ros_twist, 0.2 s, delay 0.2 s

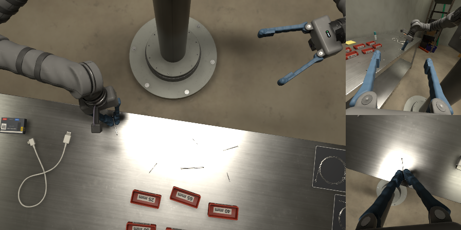R 404 -336 865, 31 0 -95, -3 -100 -1, 3. L 414 141 1054, 1 -99 -12, -100 -1 -1, 124. Camera 568 -181 1808, -12 3 -99, 32 95 -1

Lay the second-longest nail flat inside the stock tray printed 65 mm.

right_twist: {linear: {x: -0.051, y: 0.033, z: -0.006}, angular: {x: 0.11, y: 0.27, z: -0.45}}
right_gripper: {position: 0.003}
left_twist: {linear: {x: 0.000, y: 0.000, z: 0.000}, angular: {x: 0.00, y: 0.00, z: 0.00}}
left_gripper: {position: 0.124}
